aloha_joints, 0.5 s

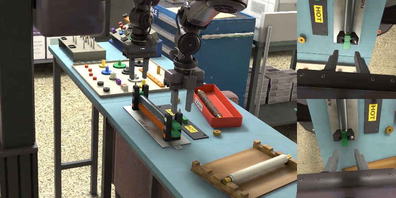R joints 92 44 -119 120 -65 -12 73, 360 -165 128, 0 0 -100, 100 1 0, 38. L joints 91 41 -118 120 -65 -13 75, 356 153 123, 0 0 -100, -100 1 0, 38. Torso joints 931. Base. Camera -332 -1357 706, 41 83 -37, 91 -41 6
[1.589, 0.718, -2.061, 2.087, -1.140, -0.220, 1.312, 0.34, 1.611, 0.763, -2.069, 2.096, -1.140, -0.208, 1.270, 0.34, 0.931, 0.000, 0.000, 0.000]

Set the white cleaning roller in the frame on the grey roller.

[1.624, 0.772, -2.059, 2.116, -1.161, -0.195, 1.289, 0.34, 1.731, 0.993, -2.148, 1.970, -1.119, -0.093, 0.181, 0.34, 0.933, 0.000, 0.000, 0.000]
